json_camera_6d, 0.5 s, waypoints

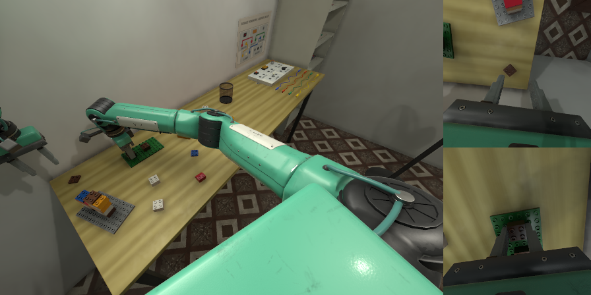R -385 24 689, 0 67 74, -73 -51 46, 31. L -559 58 514, 0 68 73, -69 53 -49, 48. Base. Camera 554, 0 -68 -73
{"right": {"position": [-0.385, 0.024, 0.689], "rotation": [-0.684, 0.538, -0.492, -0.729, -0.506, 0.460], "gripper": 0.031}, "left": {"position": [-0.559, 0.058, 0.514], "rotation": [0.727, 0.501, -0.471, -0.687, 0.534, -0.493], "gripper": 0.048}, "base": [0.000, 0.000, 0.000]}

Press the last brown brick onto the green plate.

{"right": {"position": [-0.384, 0.035, 0.701], "rotation": [-0.685, 0.538, -0.492, -0.729, -0.506, 0.461], "gripper": 0.000}, "left": {"position": [-0.559, 0.058, 0.514], "rotation": [0.726, 0.501, -0.471, -0.687, 0.534, -0.493], "gripper": 0.048}, "base": [0.000, 0.000, 0.000]}
